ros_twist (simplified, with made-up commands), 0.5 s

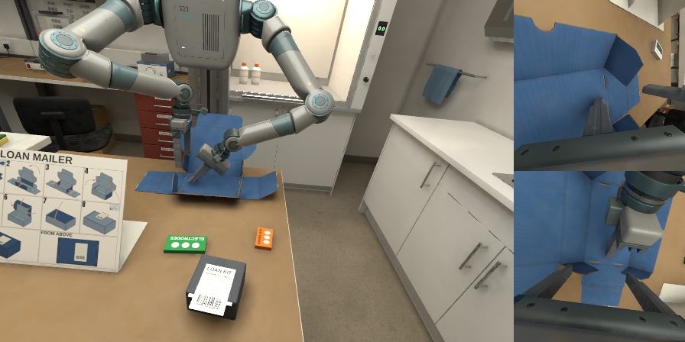R 341 -39 884, 11 0 -99, 99 -2 11, 128. L 380 0 797, 0 -63 -78, -1 -78 63, 0. Base. Camera 1228 206 1388, -85 6 -52, 1 100 9

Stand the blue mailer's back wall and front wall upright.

right_twist: {linear: {x: 0.052, y: -0.001, z: -0.005}, angular: {x: 0.00, y: 0.00, z: 0.00}}
right_gripper: {position: 0.128}
left_twist: {linear: {x: 0.000, y: 0.000, z: 0.000}, angular: {x: 0.00, y: 0.00, z: 0.00}}
left_gripper: {position: 0.000}
cmd_vel: {linear: {x: 0.000, y: 0.000}, angular: {z: 0.000}}
